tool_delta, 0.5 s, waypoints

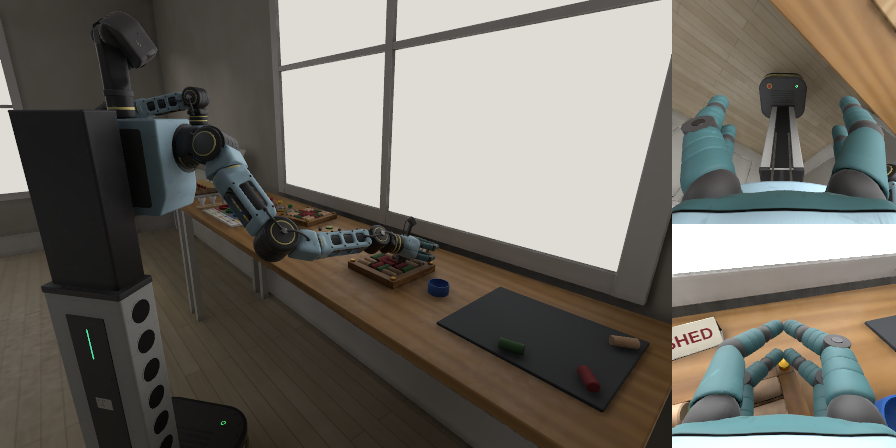R 303 412 1044, 87 31 37, 39 0 -92, 0, tips 19 -8 131, 19 7 131, -19 6 131, -19 -8 131. L -463 161 1233, 0 100 0, 98 0 -21, 112, tips 19 66 131, 19 -66 131, -19 -66 131, -19 66 131. Base. Camera 1283, 0 29 96, 100 0 0

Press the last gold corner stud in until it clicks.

R554492424500487501547t500476500i500524500m500526500r500476500 L500500500500500500500
